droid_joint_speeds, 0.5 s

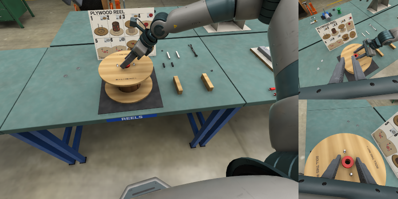R joints 108 34 -119 101 -80 28 2, 703 -50 1029, 33 57 -75, 86 -51 0, 52. L joints 115 36 -75 113 -91 82 51, 610 69 1327, 56 -34 -76, -50 -86 1, 24. Torso joints 730. Base. Camera 129 -19 1447, 59 -16 -79, -26 -97 0

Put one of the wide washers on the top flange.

[0.09, 0.09, 0.08, 0.06, 0.10, 0.13, -0.05, 0.60, 0.00, 0.00, 0.00, 0.00, 0.00, 0.00, 0.00, 0.81, 0.000, 0.000, 0.000, 0.000]
